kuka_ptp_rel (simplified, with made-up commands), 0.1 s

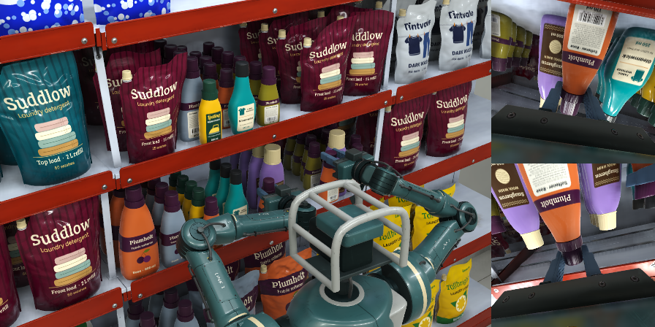R joints 120 76 -62 135 60 -80 59, 409 -284 1264, 100 -1 -5, 1 100 0, 32. L joints 120 0 -89 103 37 -91 96, 481 -121 1164, 98 -17 -14, 17 99 0, 40. Torso joints 284. Base. Camera -830 854 2121, 73 -50 -47, -56 -83 0

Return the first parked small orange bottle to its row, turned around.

R: GRIP(0.0)
L: GRIP(0.2)
